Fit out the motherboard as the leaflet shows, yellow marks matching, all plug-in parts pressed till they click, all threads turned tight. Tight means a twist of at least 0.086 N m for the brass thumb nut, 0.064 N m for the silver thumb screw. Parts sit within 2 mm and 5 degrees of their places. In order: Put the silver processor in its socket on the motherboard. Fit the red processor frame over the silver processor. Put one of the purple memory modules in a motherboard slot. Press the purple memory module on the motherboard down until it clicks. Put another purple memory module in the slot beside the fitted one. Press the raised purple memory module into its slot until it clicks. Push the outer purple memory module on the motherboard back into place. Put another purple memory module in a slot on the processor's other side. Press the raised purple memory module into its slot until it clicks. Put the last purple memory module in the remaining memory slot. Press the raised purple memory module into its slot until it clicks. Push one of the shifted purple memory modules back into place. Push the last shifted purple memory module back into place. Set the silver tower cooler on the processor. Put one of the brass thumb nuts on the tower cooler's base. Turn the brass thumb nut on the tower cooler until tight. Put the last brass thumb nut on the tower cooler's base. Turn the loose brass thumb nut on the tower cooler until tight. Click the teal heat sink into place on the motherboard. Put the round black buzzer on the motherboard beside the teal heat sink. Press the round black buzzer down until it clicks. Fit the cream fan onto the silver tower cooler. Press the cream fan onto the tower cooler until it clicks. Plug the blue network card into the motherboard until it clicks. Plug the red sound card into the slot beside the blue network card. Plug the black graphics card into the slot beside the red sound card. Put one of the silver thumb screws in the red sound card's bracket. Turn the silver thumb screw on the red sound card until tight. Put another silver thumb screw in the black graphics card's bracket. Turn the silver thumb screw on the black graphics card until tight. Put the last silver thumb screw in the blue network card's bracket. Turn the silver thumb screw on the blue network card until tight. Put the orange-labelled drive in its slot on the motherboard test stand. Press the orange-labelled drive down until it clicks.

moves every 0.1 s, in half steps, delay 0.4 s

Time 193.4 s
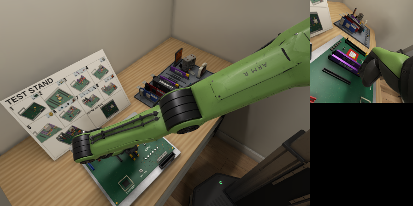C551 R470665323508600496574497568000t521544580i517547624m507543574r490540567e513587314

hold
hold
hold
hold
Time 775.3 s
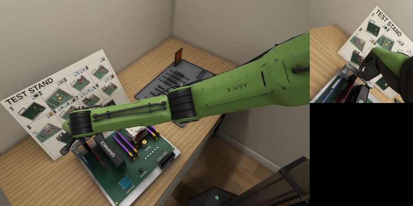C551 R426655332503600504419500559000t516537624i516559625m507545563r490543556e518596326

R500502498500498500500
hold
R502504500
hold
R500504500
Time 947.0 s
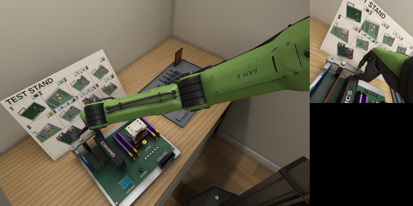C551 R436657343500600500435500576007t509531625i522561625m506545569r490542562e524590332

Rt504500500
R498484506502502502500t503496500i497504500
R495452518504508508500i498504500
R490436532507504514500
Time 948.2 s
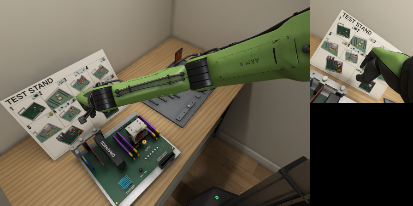C551 R432643355482598509428481566013t515527624i515567625m506544574r490541566e530585345

R525502529514466501500
R533508528514468497500
R539514528514468495500
R547520528514468491500
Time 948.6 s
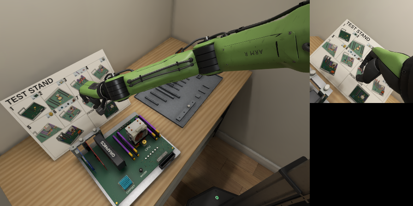C551 R433640362474596514417471547013t515527624i515567625m506544574r490541566e536579355

R555526531515468489500
R560530535513468487500
R568534537511470485500
R576538538511470483500
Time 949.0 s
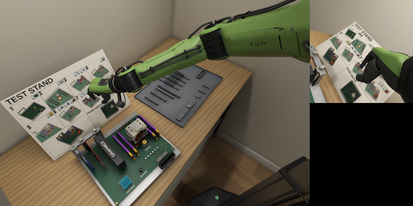C551 R441642369472594518407469519014t515527624i515567625m506544574r490541566e542571363

R584538540511472483500
R588538540507474482500
R590536538505476482500
R592532537505476482500
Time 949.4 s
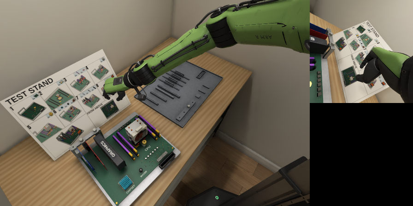C551 R454649377477595521403478495014t515527624i515567625m506544574r490541566e546565369

R593530533503478484500
R595528529499480484500
R599526525497482486500
R601522521497482486500
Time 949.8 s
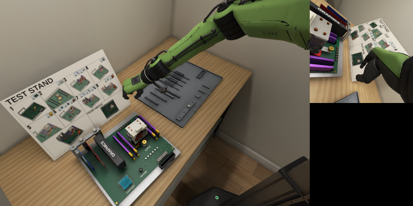C551 R473657385485596523404491475014t515527624i515567625m506544574r490541566e551560372

R601520517495484488500
R602516511492484490500
R604512505488486489500
R604508499486486491500
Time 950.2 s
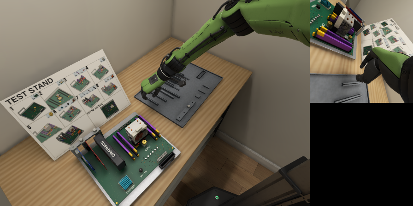C551 R494663391492598520408501461014t515527624i515567625m506544574r490541566e557558374

R604506493484488493500
R599508487484492495500
R593514482484502497500
R571516483486508499500
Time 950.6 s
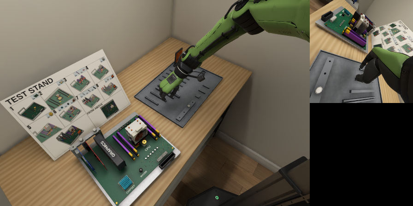C551 R515667393498599514413505450014t515527624i515567625m506544574r490541566e565557375

R535508490
R508502496
hold
hold
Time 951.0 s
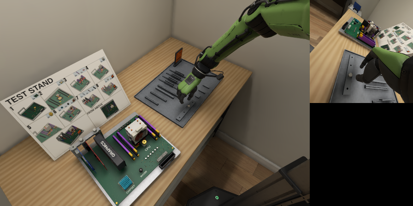C551 R536669390500600502415501448014t515527624i515567625m506544574r490541566e574559374

R500510498500508500500
R500522498500518500500
R500526500500522500500
R500524500500518500500
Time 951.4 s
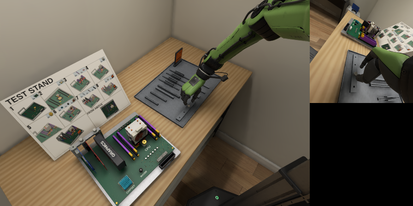C551 R538670389499600500414500449014t515527624i515567625m506544574r490541566e577561372

R500520500500514500500
R500516500500512500500
R500510500
hold
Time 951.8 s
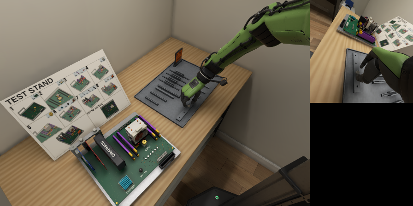C551 R538674389500600500409500459014t515527624i515567625m506544574r490541566e578564370

R500502500500502500500
hold
hold
Rt500505500i500496500
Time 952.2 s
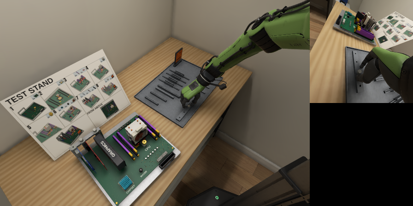C551 R538677389499600500406499465014t515527624i515567625m506544574r490541566e579568368

hold
Rt500506500i500495500
Rt500505500i501495500
Rt500506500i501495500
Rt500506500i501495500
